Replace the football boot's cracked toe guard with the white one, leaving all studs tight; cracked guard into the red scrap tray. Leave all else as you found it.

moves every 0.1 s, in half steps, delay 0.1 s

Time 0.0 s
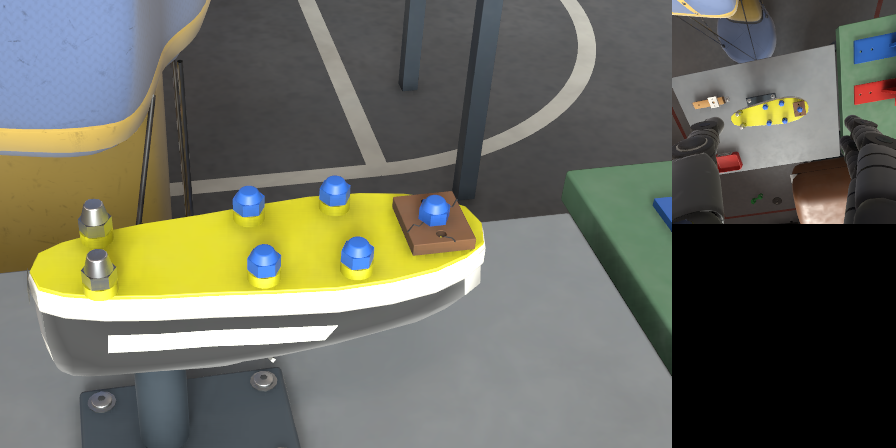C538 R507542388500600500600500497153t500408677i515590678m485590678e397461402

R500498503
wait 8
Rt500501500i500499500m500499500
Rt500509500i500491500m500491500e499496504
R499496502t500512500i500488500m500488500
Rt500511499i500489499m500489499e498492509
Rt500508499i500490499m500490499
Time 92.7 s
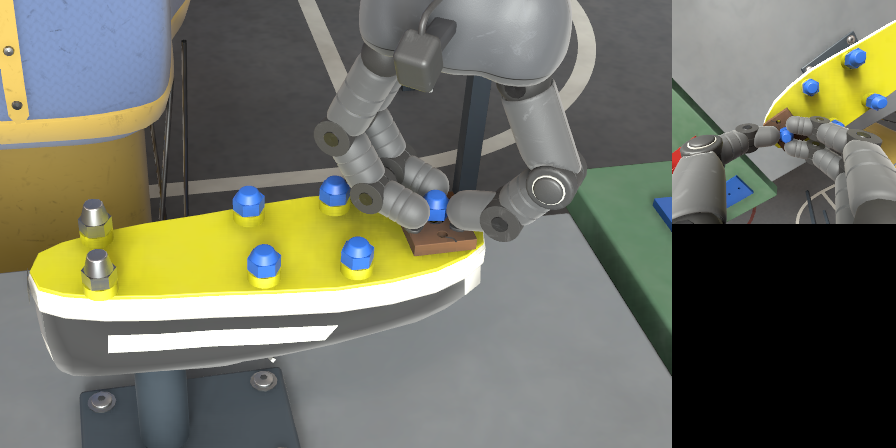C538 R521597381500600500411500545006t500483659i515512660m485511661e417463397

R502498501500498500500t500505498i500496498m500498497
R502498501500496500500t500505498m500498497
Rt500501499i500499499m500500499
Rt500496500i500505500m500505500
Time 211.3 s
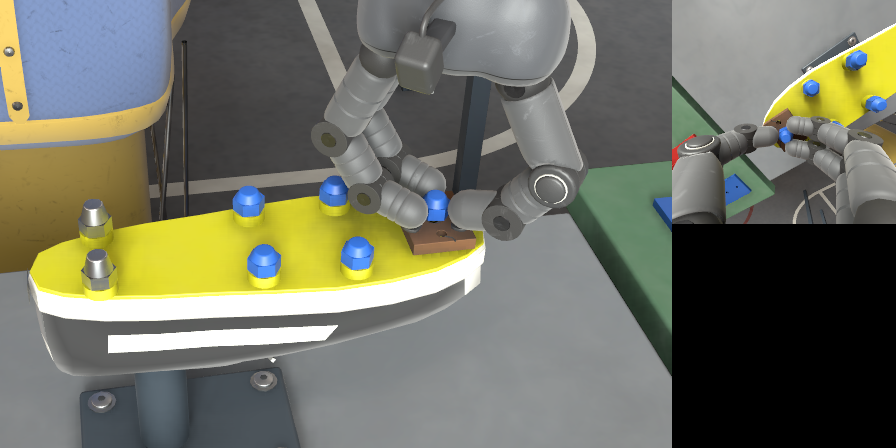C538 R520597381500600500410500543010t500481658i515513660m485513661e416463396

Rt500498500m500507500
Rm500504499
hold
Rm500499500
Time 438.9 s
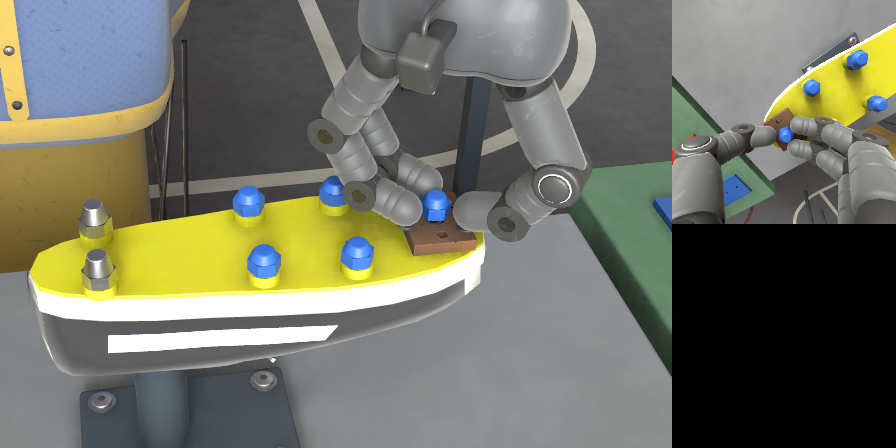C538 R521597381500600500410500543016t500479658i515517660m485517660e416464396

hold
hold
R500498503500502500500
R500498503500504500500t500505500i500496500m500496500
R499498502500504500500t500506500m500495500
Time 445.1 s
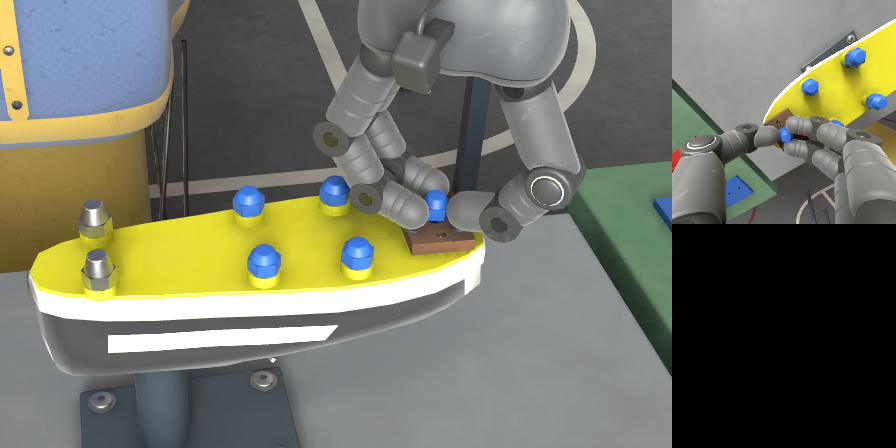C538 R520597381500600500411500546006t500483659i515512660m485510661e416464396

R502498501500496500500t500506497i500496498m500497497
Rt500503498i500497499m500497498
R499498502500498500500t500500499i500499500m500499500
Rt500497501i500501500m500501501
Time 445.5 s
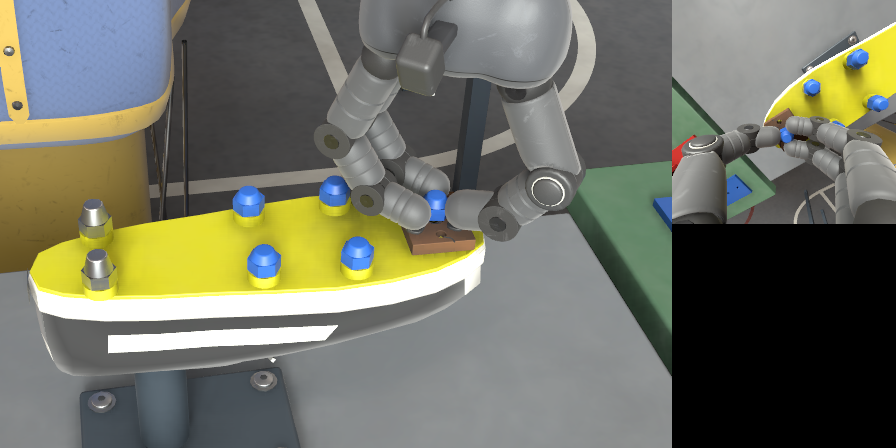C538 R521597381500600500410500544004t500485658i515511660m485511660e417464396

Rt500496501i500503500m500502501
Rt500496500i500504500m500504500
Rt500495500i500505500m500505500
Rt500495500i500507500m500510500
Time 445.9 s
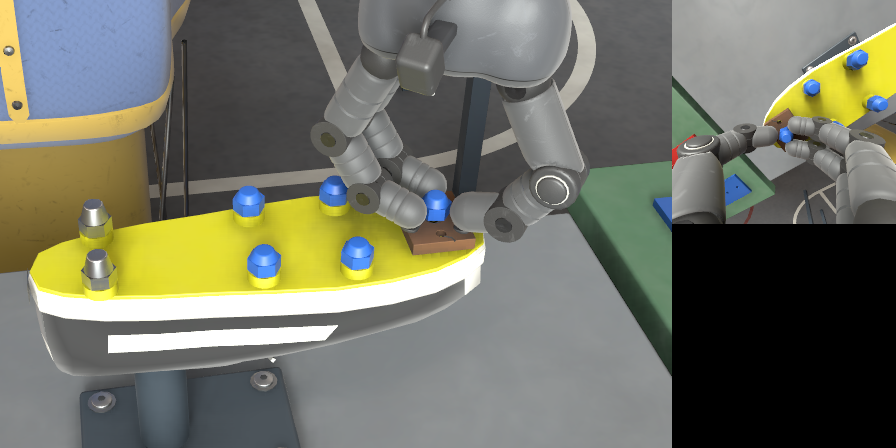C538 R521597381500600500410500543011t500481659i515514660m485514661e416464396

Rt500498500m500510499
Rm500506500
Rm500501500
Rm500498500
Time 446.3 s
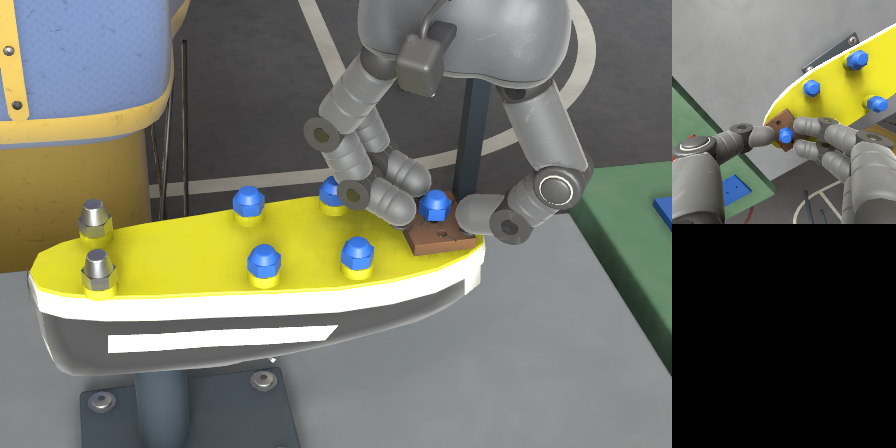C538 R521597381500600500410500543021t500478659i515520660m485521660e416464396

hold
R500496503498502499500
R500496503497504500500t500504500i500496500m500496500
R500496503499504502500t500505500i500495500m500495500
R500498503i500495500m500495500
Rt500504500i500495500m500495500
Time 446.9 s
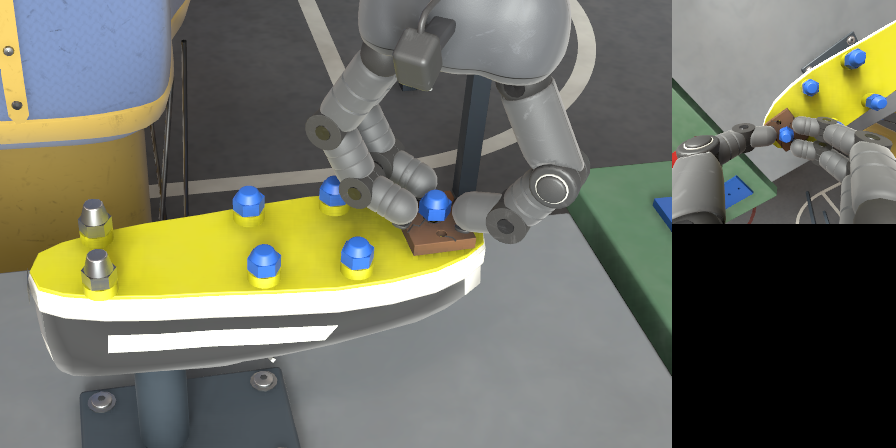C538 R521597381500600500411500545015t500481659i515518660m485518660e417464396

Rt500503500i500495500m500495500
Rt500503500i500495500m500495500
Rt500499500i500495500m500495500
Ri500500499m500495500
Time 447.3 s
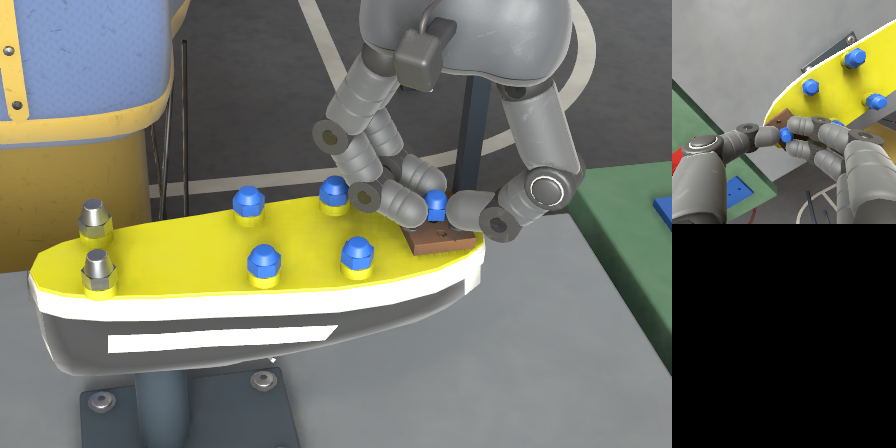C538 R521597381500600500411500546006t500483659i515511661m485512661e417464396

Rt500500499i500499500m500498500
R500498503500498500500t500503499i500498499m500499499
R500498503500496500500t500505498i500497499m500498498
R500498503500496500500t500503499i500498499m500499499
Rt500500499i500499500m500499500
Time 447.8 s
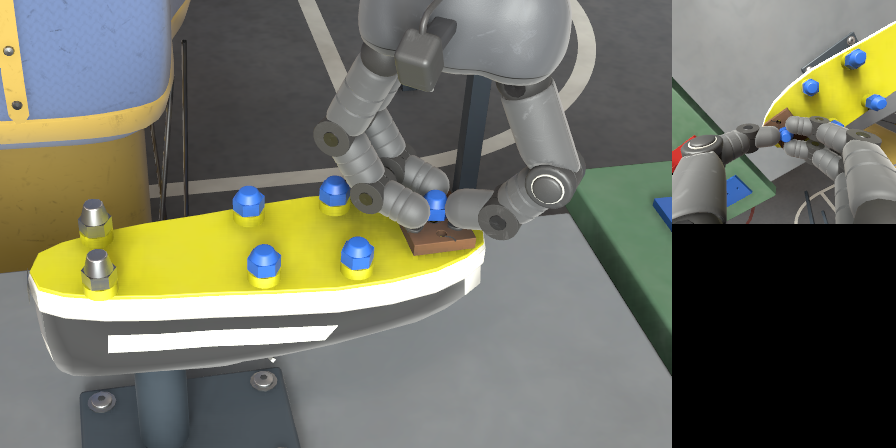C538 R521597381500600500410500544004t500484659i515511660m485511660e417464396

Rt500498500i500501500m500501501
Rt500496500i500503500m500502500
Rt500496500i500504500m500504500
Rt500495500i500505500m500505500
Ri500508500m500509500
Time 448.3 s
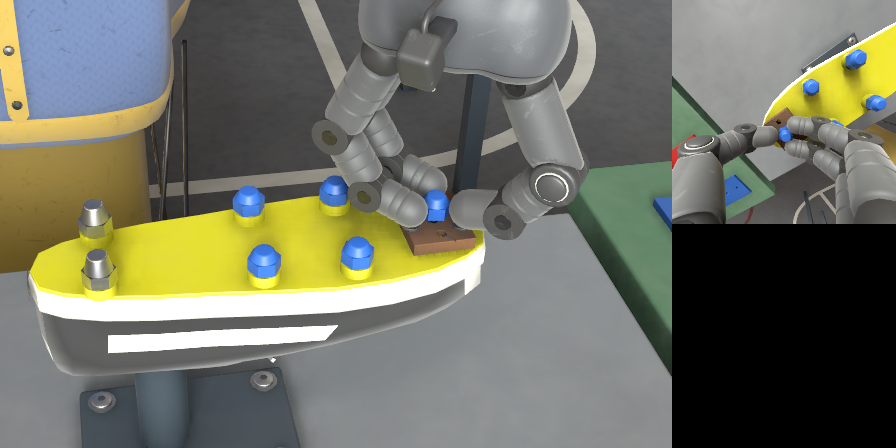C538 R521597381500600500410500544010t500481659i515513660m485513661e417464396

Rt500498500i500506500m500507500
Rm500504499
hold
hold
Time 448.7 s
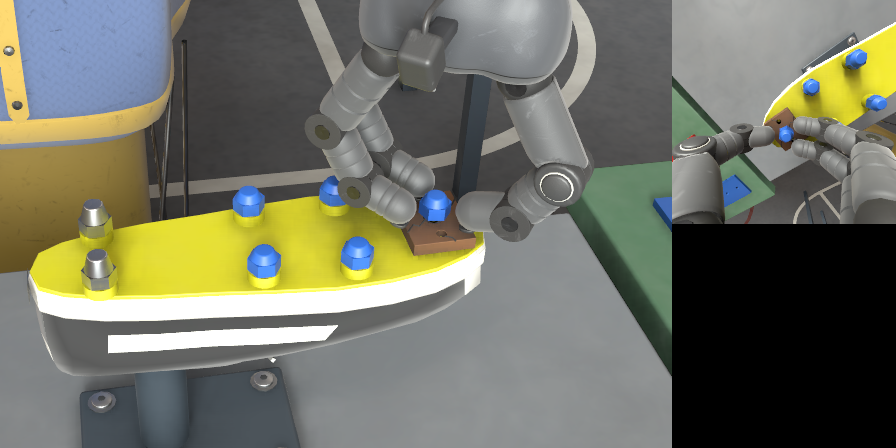C538 R521597381500600500410500544021t500477659i515521660m485521660e417464396

R500498500500502500500
R500498500500504500500t500506500i500495500m500496500
Rm500495500
R499498502t500506500i500494500
Rt500504500i500494500m500495500
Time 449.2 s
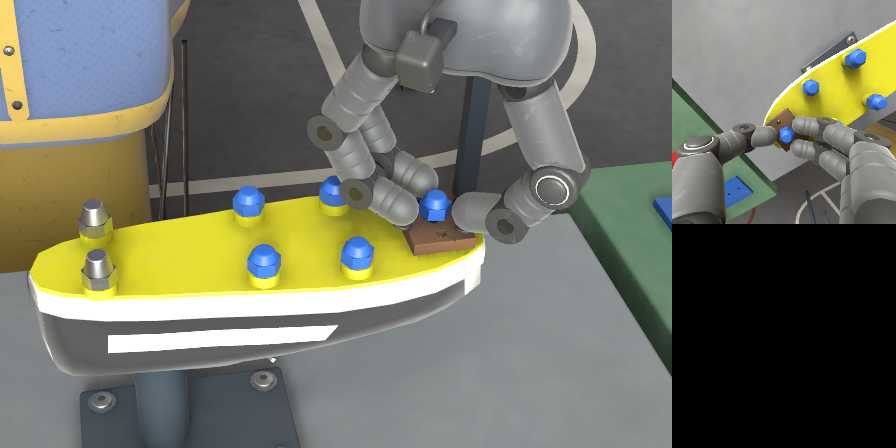C538 R521597381500600500411500545014t500482659i515518661m485518660e417464396

Rt500503500i500494499m500495500
Rt500498500i500494500m500495500
Ri500495500m500495500
Ri500500499m500495500
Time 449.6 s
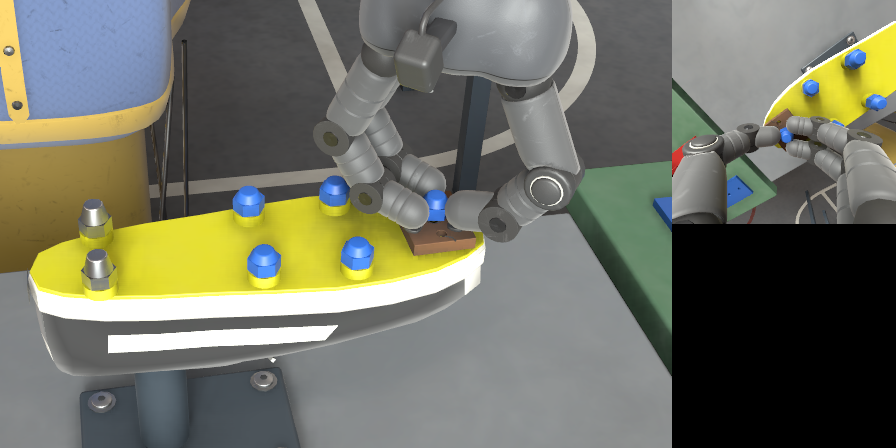C538 R520597381500600500411500545006t500483659i515511661m485513660e417464396

Rm500494500
R502500501500498500500t500503499i500498499m500499499
Rt500505498i500496499m500498497
R502498501500496500500t500505498i500495499m500498497
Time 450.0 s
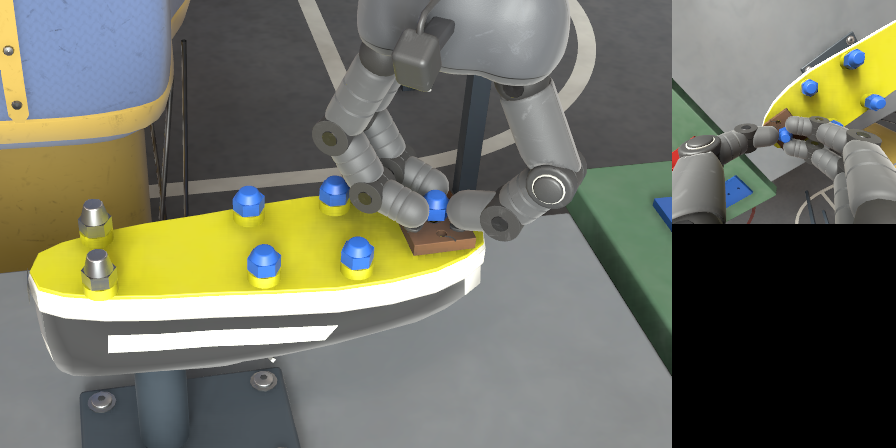C538 R520597381500600500410500544005t500483658i515510660m485511661e417464396

Rt500502499i500500499m500500498e502498504
Rt500497500i500506500m500505500
Rt500494500i500510500m500508500
Rt500494500i500510500m500508500
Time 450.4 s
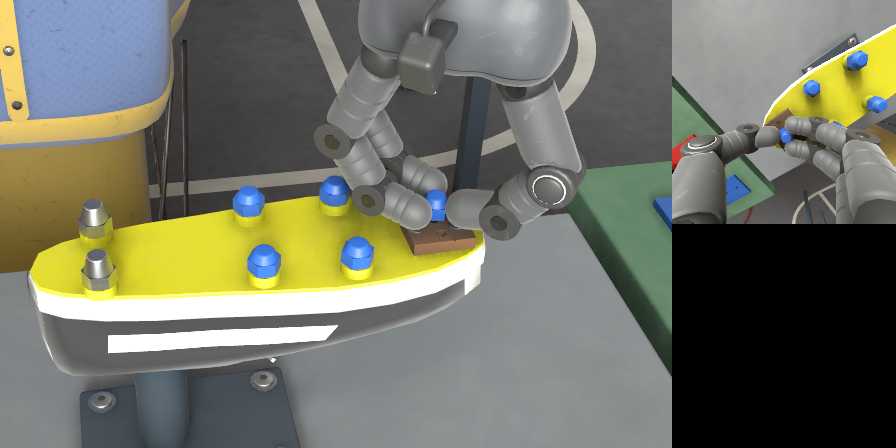C538 R521597381500600500410500543006t500484658i515511660m485513660e417463397

R499498502m500506500
Rm500503500
Rm500501500
hold
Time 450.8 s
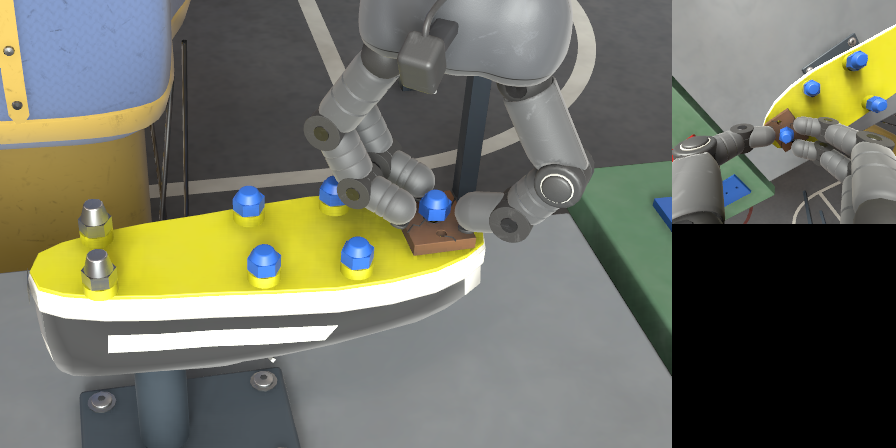C538 R521597381500600500410500543021t500478658i515521660m485521660e417463397

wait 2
R499498502500502500500
R500498503500504500500t500504500i500496500m500496500
Rt500505500m500495500
Ri500495500m500495500
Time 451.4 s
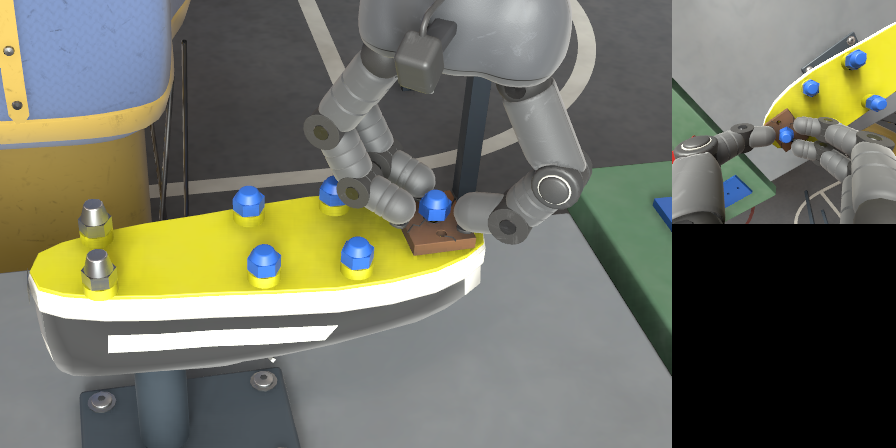C538 R521597381500600500411500545017t500480658i515519660m485519660e417463397

R499498502t500503500i500495500m500495500
Rt500503500i500495500m500495500
Ri500495500m500495500
Rt500500501i500495500m500495500
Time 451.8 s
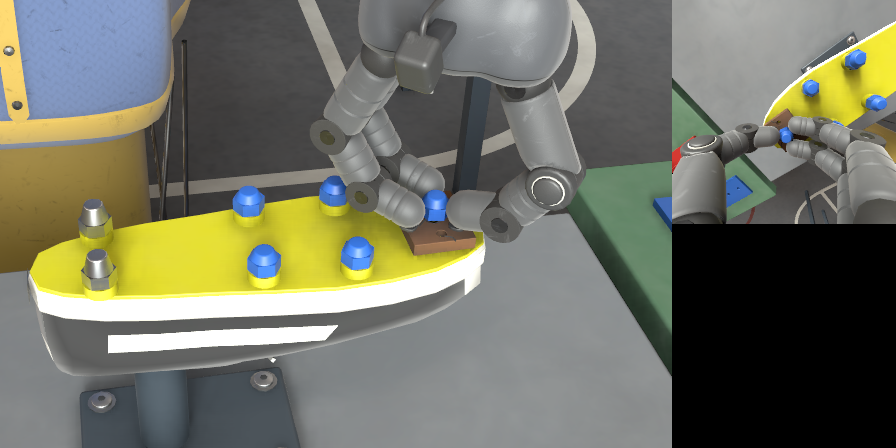C538 R520597381500600500411500545007t500484658i515513660m485513660e417463397

Rt500498500i500495500m500495500
Rt500499500i500501500m500497499
Rt500502498i500500499m500499498
R502500501500498500500t500505498i500499499m500498498
Rt500504498i500498499
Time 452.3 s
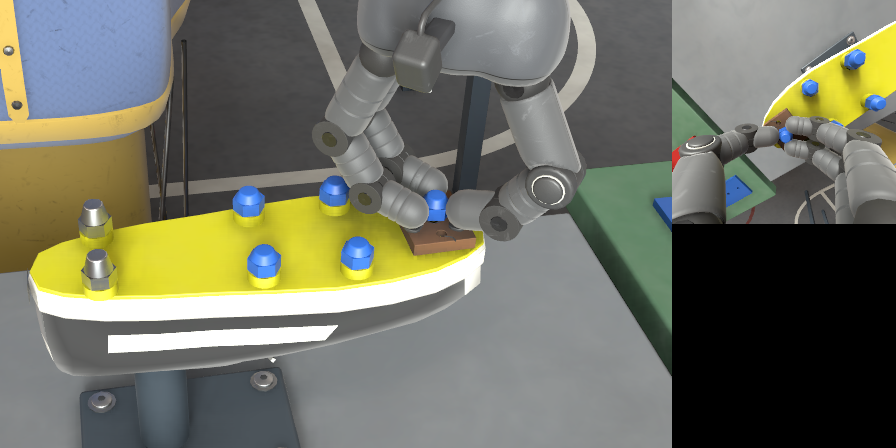C538 R520597381500600500410500544005t500484658i515511660m485512660e417463397

R502498501500498500500t500500501i500499500m500499500
Rt500497501i500501501m500500501
R499498502t500496501i500503501m500502501
Rt500495500i500504500m500503500
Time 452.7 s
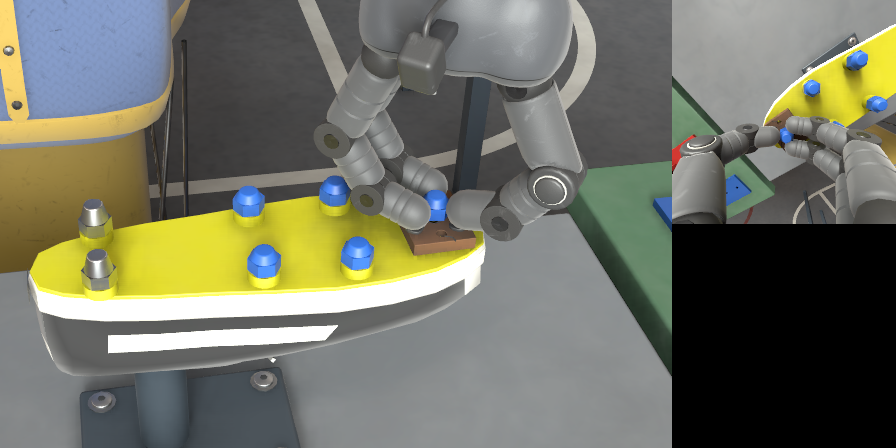C538 R521597381500600500410500543007t500483658i515511660m485512661e417463397

Rt500494500i500505500m500505500
Rt500496500i500507500m500509500
Rt500499500i500506500m500509499
Rm500508499
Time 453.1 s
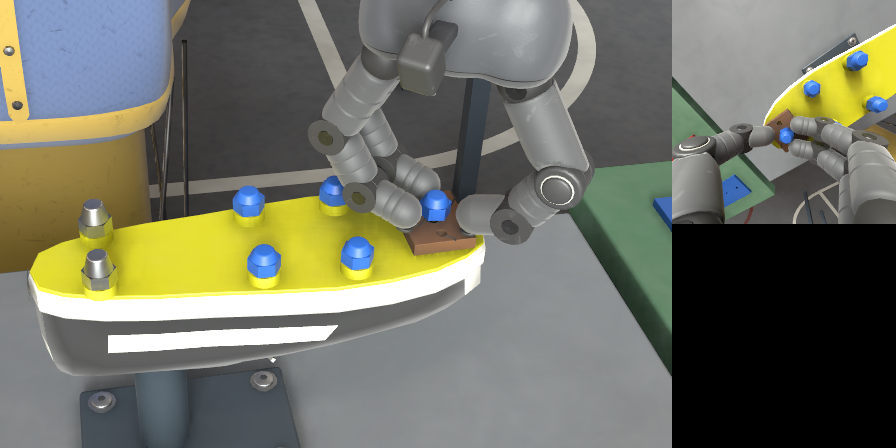C538 R521597380500600500410500543019t500477659i515518660m485518661e417463397

Rm500503500
Rm500499500
Rm500497500
R500498503
R500496503498502499500t500504500i500495500m500496500
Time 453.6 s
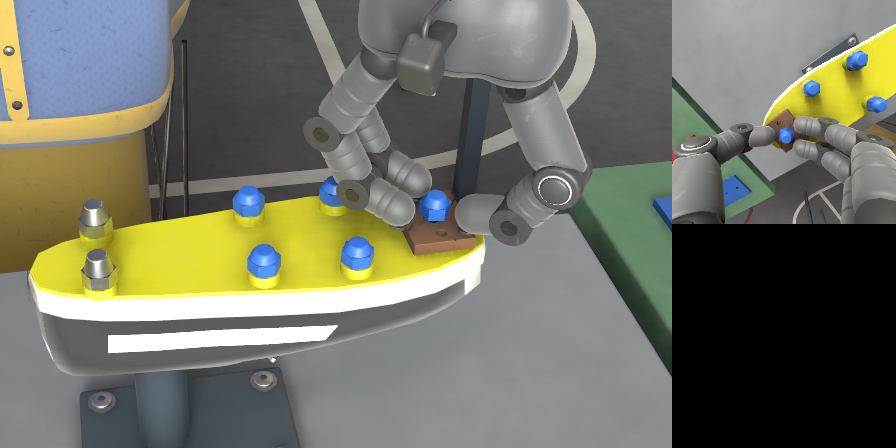C538 R520597380500600500410500543021t500478658i515521660m485521660e417463397

Rt500505500m500495500
R500498503500502500500i500495500m500495500
Rt500503500i500495500m500495500
Rt500503500i500495500m500495500
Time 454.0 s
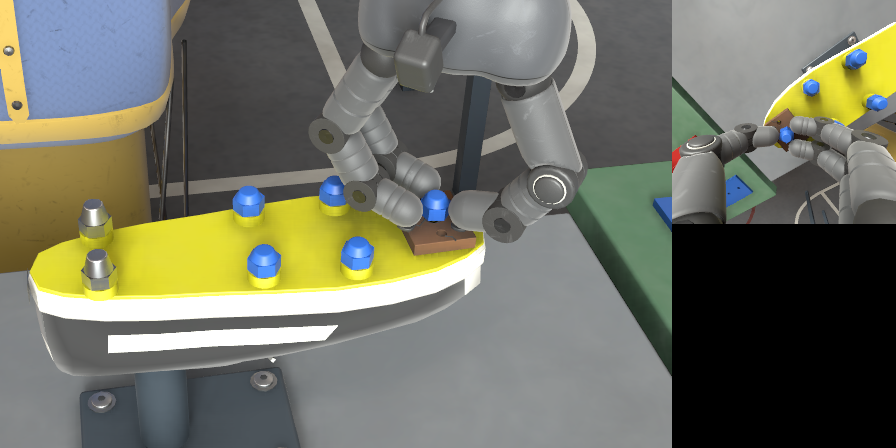C538 R521597381500600500411500545010t500483659i515515660m485516660e417464396

Rt500503500i500495500m500495500
Rt500504500i500498500m500495500
Rt500499500i500500499m500495500
Rm500495499
R499498502500498500500t500502499i500497499m500499499
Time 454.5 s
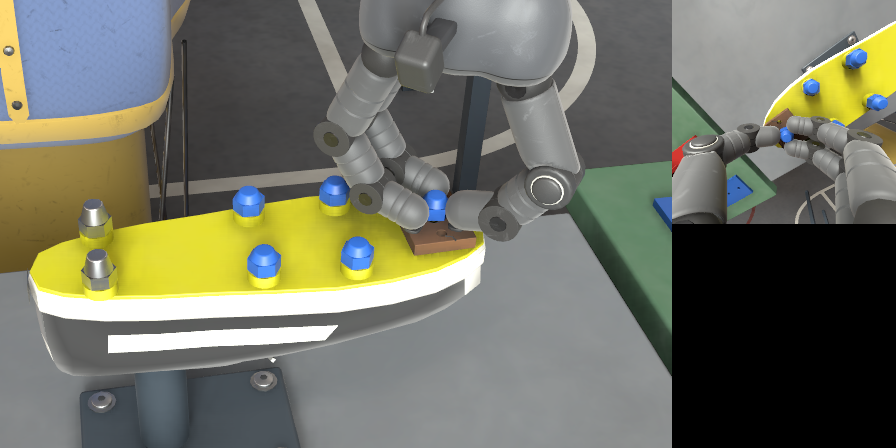C538 R521597381500600500411500545006t500484659i515513660m485511661e417463396

Rt500504498i500496499m500499498
R500498503500498500500m500499499
Rt500500499i500500499m500499500
Rt500498501i500502500m500500501
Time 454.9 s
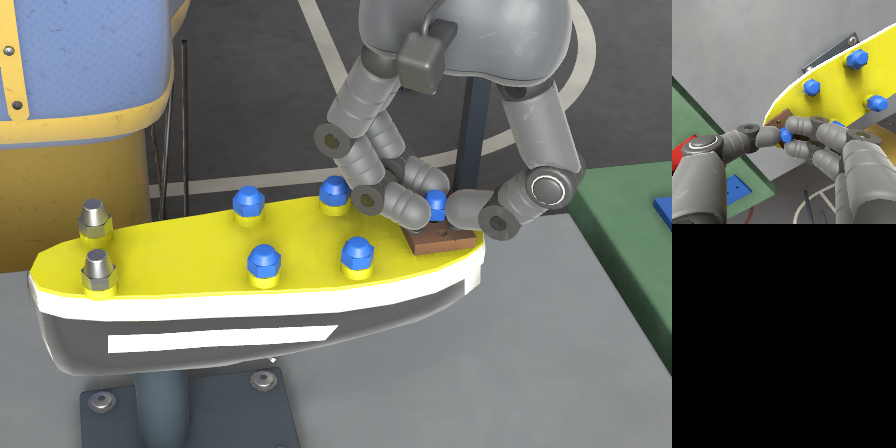C538 R521597381500600500410500543005t500484659i515512660m485511661e417463397

Rt500496500i500504500m500502500
Rt500496500i500505500m500503500
R499498502t500495500i500505500m500505500
Rt500496500i500506500m500509500
Rt500498500m500507500
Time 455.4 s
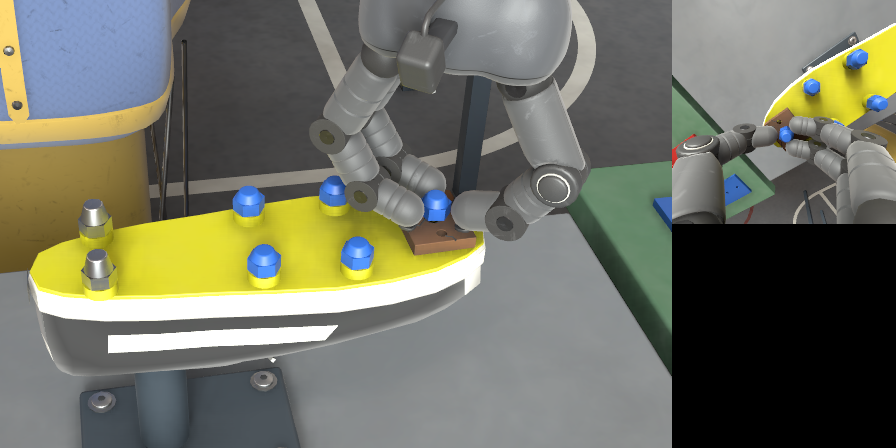C538 R521597381500600500410500543015t500479659i515517660m485515661e417463397

hold
hold
Rm500500499
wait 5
R502498501500502500500
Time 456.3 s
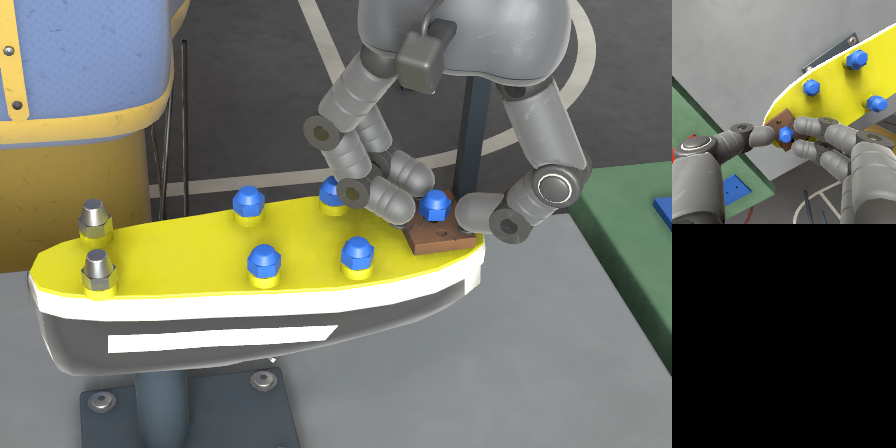C538 R521597381500600500410500543020t500478659i515520660m485520660e417463397

Rt500505500i500496500m500496500
R499498502500502500500i500495500m500495500
Rt500505500i500495500
Rt500504500i500495500m500495500
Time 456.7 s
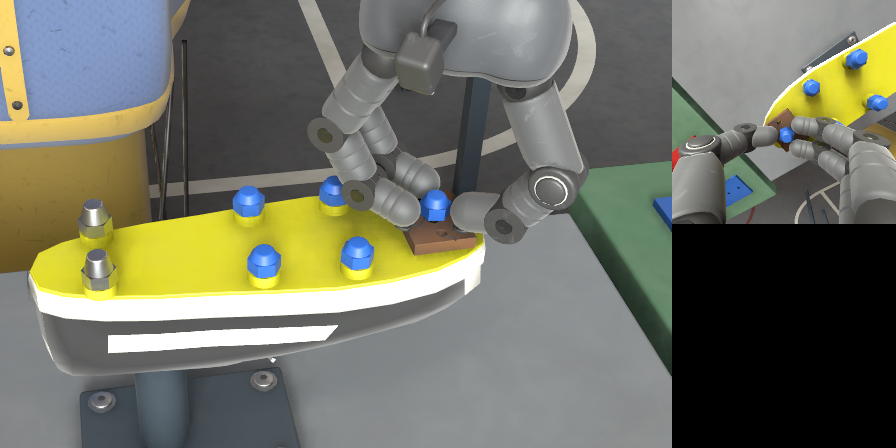C538 R521597381500600500411500545011t500483659i515516660m485516660e417464396

R500498503t500503500i500495500m500495500
Rt500498500i500495500m500495500
Ri500495500m500495500
Ri500500499m500495500
Rt500501500i500499500m500498500
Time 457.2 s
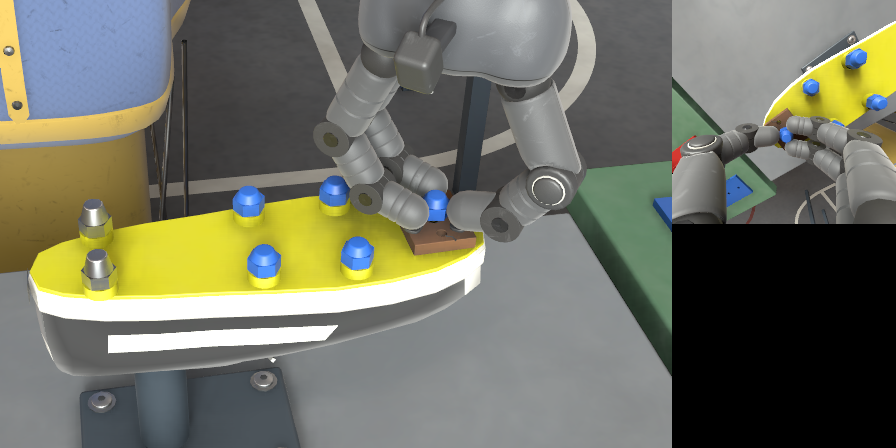C538 R520597381500600500411500545007t500482659i515511661m485511660e417464396

R502498501500498500500t500503499i500498499m500499499
Rt500505498i500496498m500498498
hold
R502498501500498500500t500501498i500499498m500500498
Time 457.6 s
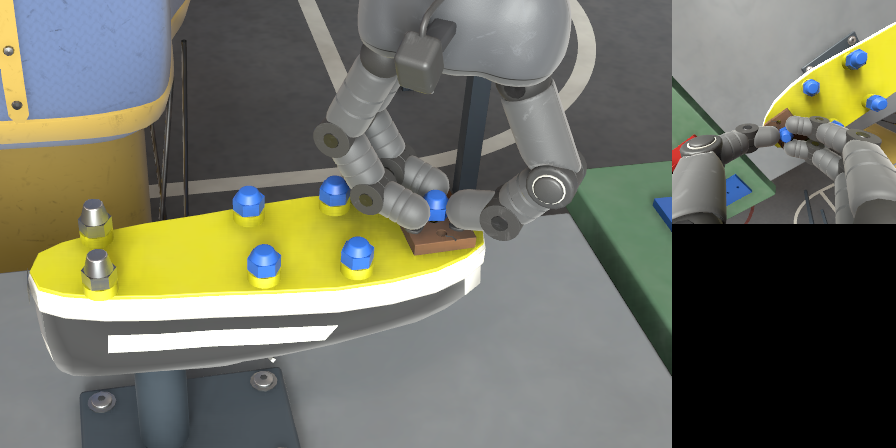C538 R521597381500600500410500544005t500484658i515511660m485511660e417464396

Rt500497500i500505500m500505500
Rt500494500i500509500m500509500
Rt500494501i500509500m500509500
hold
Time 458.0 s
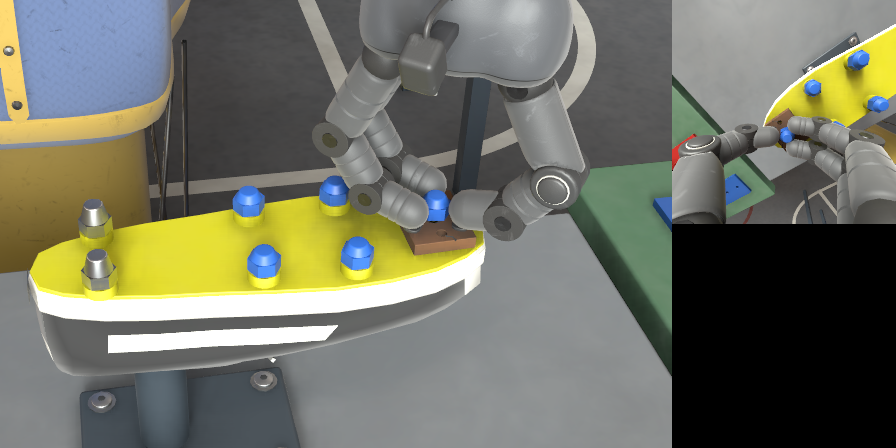C538 R521597381500600500410500543014t500481658i515517660m485517660e417464396

Rm500502500
Ri500501500
hold
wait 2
R498498503498502499500
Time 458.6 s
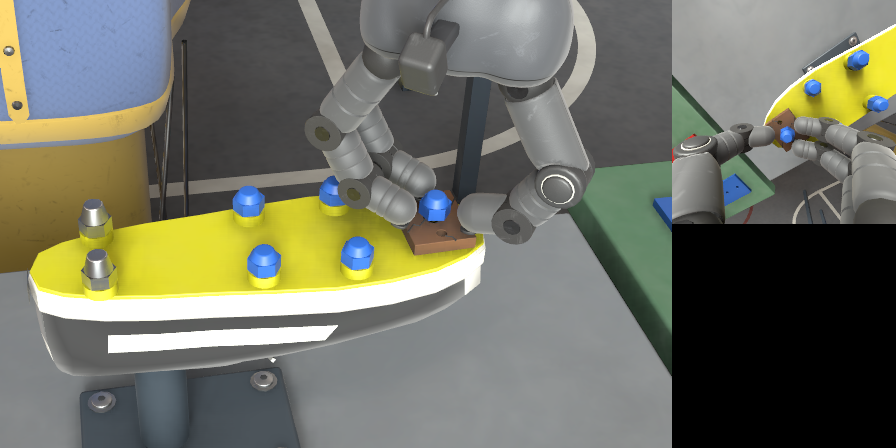C538 R521597381500600500410500543021t500478659i515521660m485521660e417464396

R496498502498504499500t500505500i500496500m500496500
Ri500495500m500495500
Rt500505500
Rt500503500i500495500m500495500
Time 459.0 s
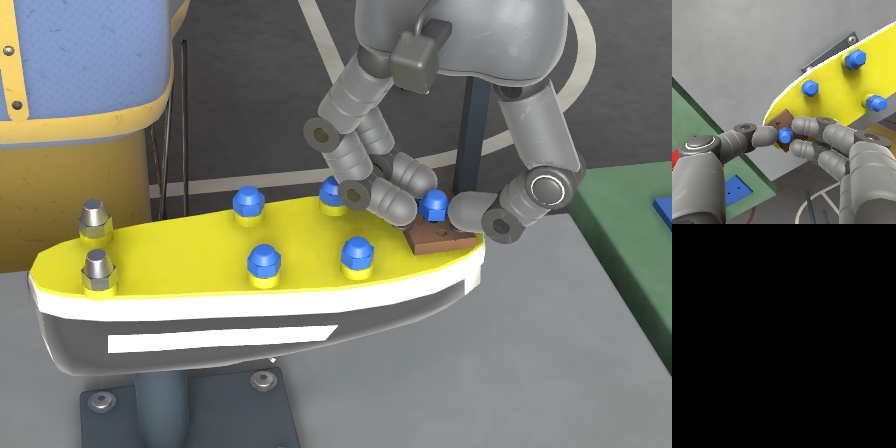C538 R520597381501600500411501545012t500482659i515517660m485516660e416463396

Rt500503500i500495500m500495500
Rt500498500i500495500m500495500
Ri500495500m500495500
Ri500495500m500495500
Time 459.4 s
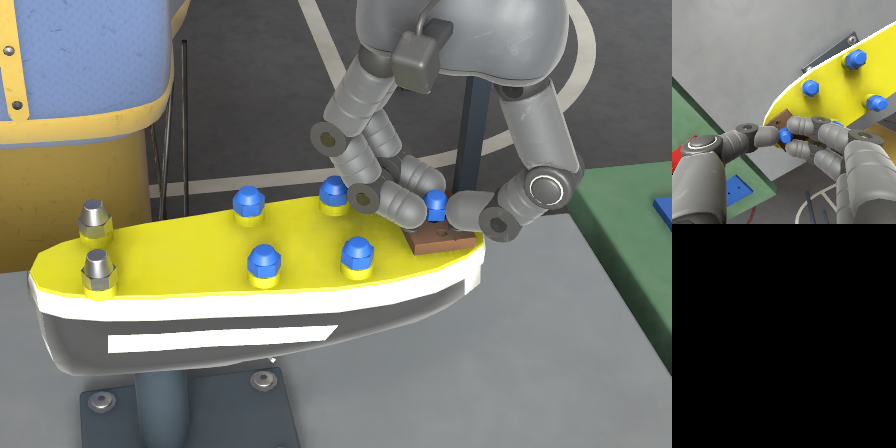C538 R520597381501600500411501545007t500483659i515512660m485513660e416463396

Ri500495500m500495500
Rt500503499i500500499m500499499
Rt500505498i500499498m500498498
R502498501499498502500t500506497i500498498m500497497
hold
R500498503500498500500t500501499i500499499m500498499
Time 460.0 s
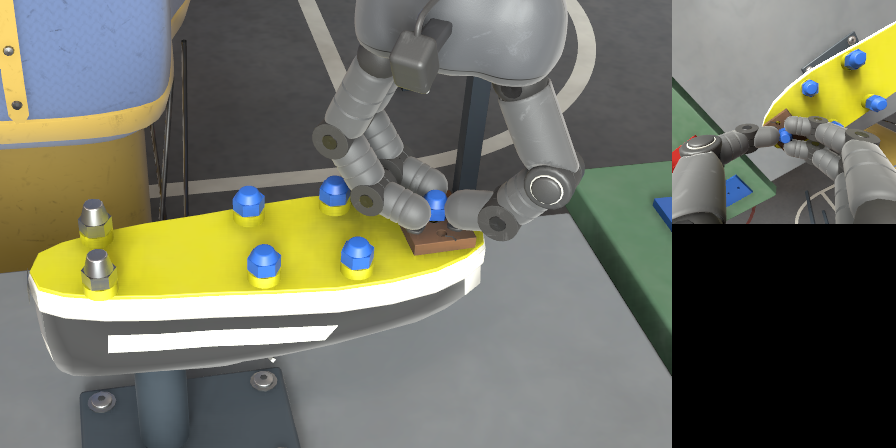C538 R520597381500600500410500544004t500484658i515509659m485511660e416463396

Rt500499500i500500501m500500501
Rt500497500i500502500m500502500
Rt500496500i500503500m500503500
Rt500496500i500505500m500504500
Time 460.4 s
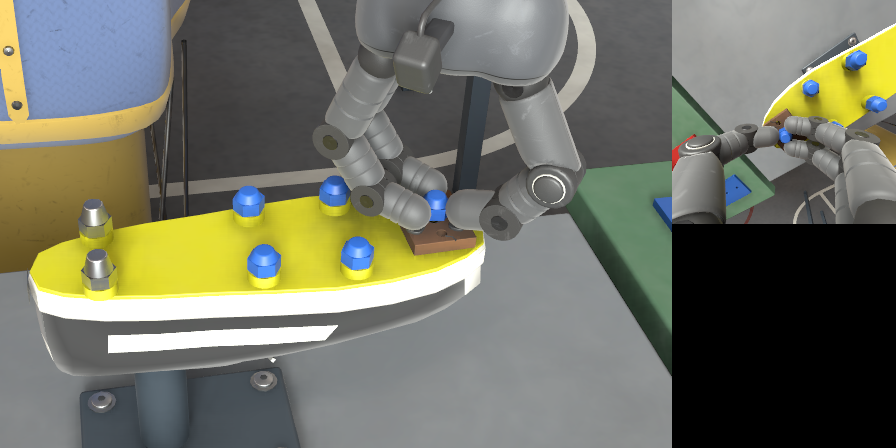C538 R520597381500600500410500543007t500482658i515510660m485512660e416463396

Rt500494500i500510500m500510500
Rt500498501i500509501
Rm500505500
Ri500502500
